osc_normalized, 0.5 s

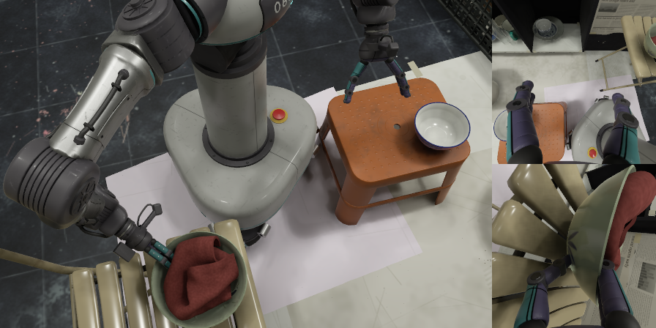R 120 -391 473, 80 1 -60, 60 0 80, 0, tips 0 -7 95, 8 2 95, -8 2 95. L 301 4 634, 40 -51 -77, -78 -62 1, 83, tips 0 50 96, 8 -50 97, -8 -50 97. Camera 386 -496 1278, -28 38 -88, 85 52 -5

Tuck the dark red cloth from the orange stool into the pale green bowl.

[-0.002, -0.012, -0.090, 0.004, 0.006, -0.006, 1.00, 0.000, 0.000, 0.000, 0.000, 0.000, 0.000, 0.000, 0.000, 0.000, 0.000, 0.000, 0.000, 0.000, 0.000, 0.000, -1.00, 0.000, 0.000, 0.000, 0.000, 0.000, 0.000, 0.000, 0.000, 0.000]
